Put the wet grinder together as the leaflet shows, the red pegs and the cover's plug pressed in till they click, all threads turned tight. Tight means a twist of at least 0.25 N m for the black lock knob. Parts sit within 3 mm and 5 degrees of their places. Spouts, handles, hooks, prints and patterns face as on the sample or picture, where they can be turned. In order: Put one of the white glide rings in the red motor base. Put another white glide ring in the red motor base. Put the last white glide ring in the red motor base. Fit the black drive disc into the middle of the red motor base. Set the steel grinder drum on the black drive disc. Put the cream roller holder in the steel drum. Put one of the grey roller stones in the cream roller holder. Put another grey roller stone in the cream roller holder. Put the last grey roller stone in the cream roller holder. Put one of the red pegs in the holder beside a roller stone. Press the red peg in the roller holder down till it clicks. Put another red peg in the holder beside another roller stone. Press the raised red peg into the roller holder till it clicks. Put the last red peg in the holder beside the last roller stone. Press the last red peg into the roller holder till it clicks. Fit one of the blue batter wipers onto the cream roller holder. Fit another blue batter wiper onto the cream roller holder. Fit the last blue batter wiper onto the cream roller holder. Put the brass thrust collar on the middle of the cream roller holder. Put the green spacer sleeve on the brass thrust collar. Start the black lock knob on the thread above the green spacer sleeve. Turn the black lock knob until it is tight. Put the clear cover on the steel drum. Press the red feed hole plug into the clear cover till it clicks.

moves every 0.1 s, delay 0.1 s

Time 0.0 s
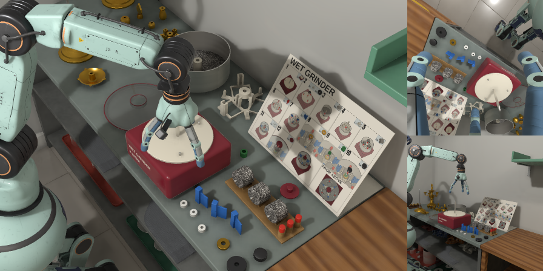C547 R483753478500600500437500577142t500418647i571541647m429541647e399683499

hold
R500498500
R500492500e500492500
R500484500e500484499
R501478500e500479499
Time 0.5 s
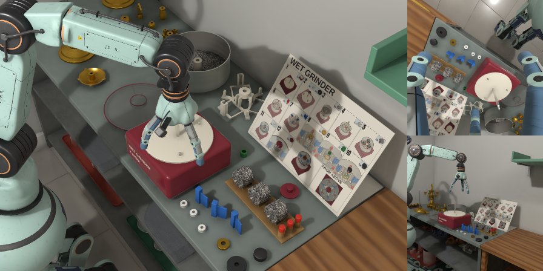C547 R483750478500600500437500577142t500418647i571541647m429541647e398682499

R501474500e500479499
R500474500e499478499
R500478500e499478499
R500479501e500477499
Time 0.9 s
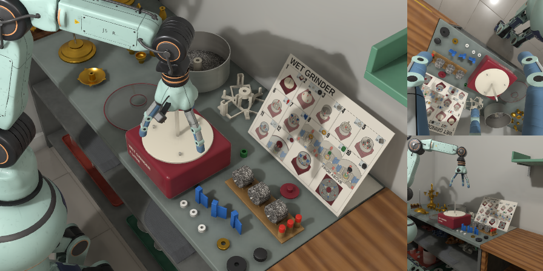C547 R484739478500600500437500577142t500418647i571541647m429541647e398672499

R501479501e500476499
R501479500e500475499
R500480500500500499500e499475499
R500481500e499476499
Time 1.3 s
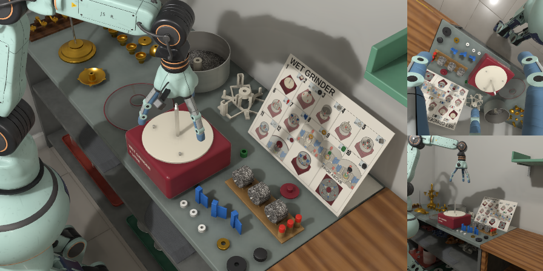C547 R484730478500600500437500578142t500418647i571541647m429541647e399662498

R500485500500500500500e501477498
R499493500500500501500e502481498
R499500500
hold
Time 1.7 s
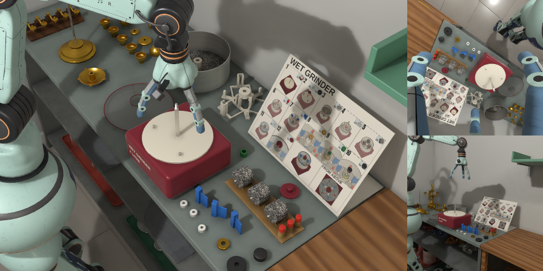C547 R484724478500600501437500578142t500418647i571541647m429541647e398652498

R498500498
hold
hold
R502503502500503500500t500511500i491495500m509495500
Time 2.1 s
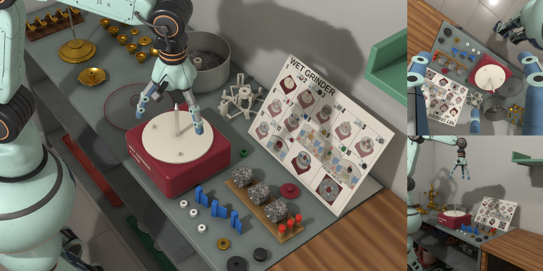C547 R483725477500600500437500578142t500418647i571541647m429541647e398652498

R502507500500507500500t500512500i490494500m510494500
R502511499500511500500t500510499i491495499m509495499
R503514499500515500500t500507499i491495499m509495499
R504516499500517500500t500506500i490494500m510494500
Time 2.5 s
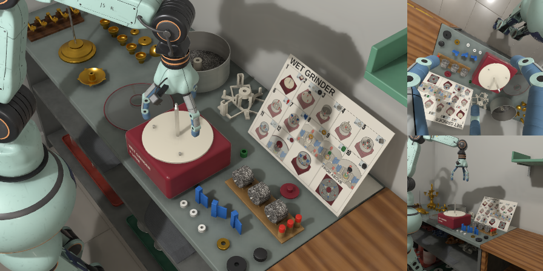C547 R484729478500600500447500585122t500431646i560534647m440534647e399652498

R505517499500518500500t500506500i489494500m511494500
R505517499500518500500t500506500i489494500m511494500
R504518499500518500500t500507500i490494500m510494500
R504518499500518500500t500508500i490494500m510494500
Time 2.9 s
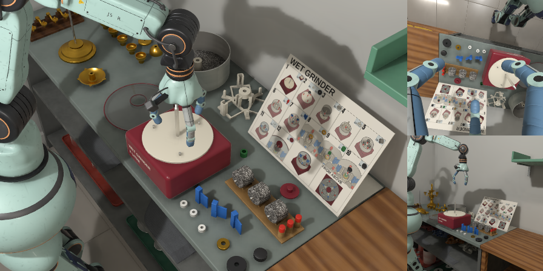C547 R486736477500600500472500596096t500439646i546527647m454527647e403653497

R504517499500518500500t500508500i490494500m510494500
R504517499500518500500t500509500i490494500m510494500
R504517499500518500500t500509500i490494500m510494500
R504516499500517499500t500511500i490494500m510494500
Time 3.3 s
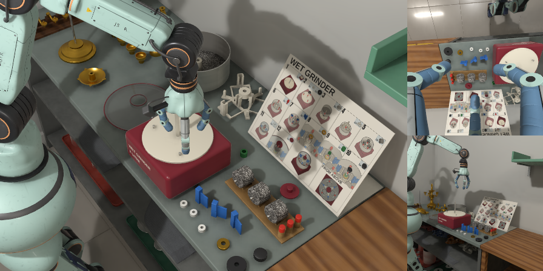C547 R488744477499600500500500600071t500450647i535520647m465520647e406654496

R503514499500515499500t500512500i489494500m511494500
R502510500500511500500t500512500i489494500m511494500
R502507500500507500500t500512500i495497500m505497500
Rt500512500i495497500m505497500
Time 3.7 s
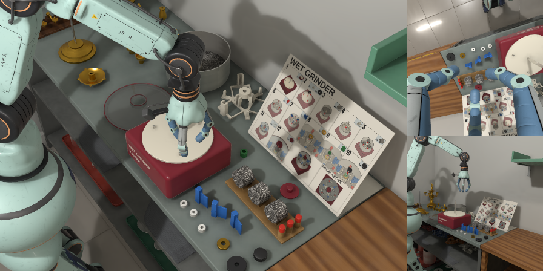C547 R489750476500600500520500598042t500465647i522513647m478513647e409655495

Rt500512500
Rt500509497i485491494m515491494
Rt500504500i499500500m501500500
R500500500
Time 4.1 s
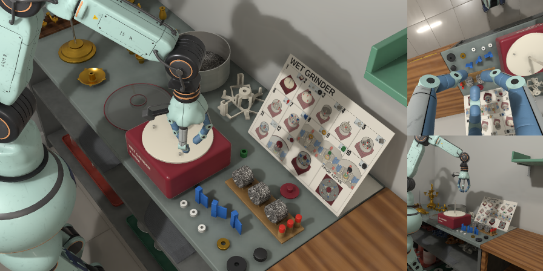C547 R489750476500600500521500598019t500478645i513508644m487508644e410655495

B501504499
B502511497
B504518494
Ri501500500m499500500 B505524492
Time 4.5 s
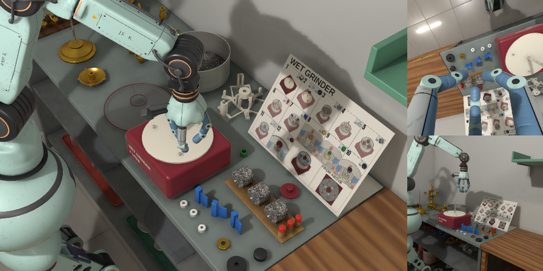C547 R488751478500600501522499598027t500478647i518511647m482511647e409655497

B506529491
B507532491
B507532490
B506530491
